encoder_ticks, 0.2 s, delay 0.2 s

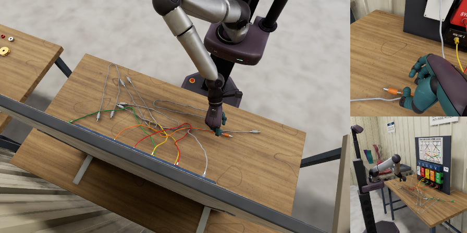R joints 46 63 56 127 25 -28 -41, 474 130 84, 0 47 -88, 100 0 -1, 12, tips 17 27 106, 17 67 108, 7 43 74, -10 41 66, -22 39 59. Torso joints 701. Base. Camera 837 43 998, -34 -14 -93, -39 92 0
2577,2763,2689,3498,2327,1728,1584,12,17,27,106,17,67,108,7,43,74,-10,41,66,-22,39,59,701,0,0,2048

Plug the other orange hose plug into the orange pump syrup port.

2577,2845,2642,3451,2235,1780,1541,13,17,27,106,17,66,108,7,43,74,-10,41,66,-22,39,59,701,0,0,2048
